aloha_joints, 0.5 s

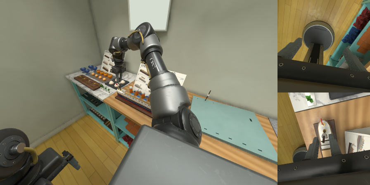R joints -43 135 12 67 -52 41 116, 558 -632 192, 16 -2 -99, -14 -99 0, 27. L joints 124 -3 -92 123 -67 26 -138, 317 -20 189, 0 0 -100, 0 -100 0, 110. Torso joints 660. Base. Head -63 35. Camera 90 -79 552, 37 -73 -58, -89 -45 0
[2.171, -0.058, -1.601, 2.152, -1.162, 0.455, -2.416, 1.00, -0.754, 2.362, 0.205, 1.166, -0.913, 0.713, 2.029, 0.25, 0.660, 0.000, 0.000, 0.000, -1.099, 0.619]

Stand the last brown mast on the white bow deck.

[2.175, -0.059, -1.597, 2.152, -1.162, 0.459, -2.411, 1.00, -0.553, 2.347, 0.109, 1.319, -0.974, 0.702, 2.021, 0.22, 0.659, 0.000, 0.000, 0.000, -1.098, 0.619]
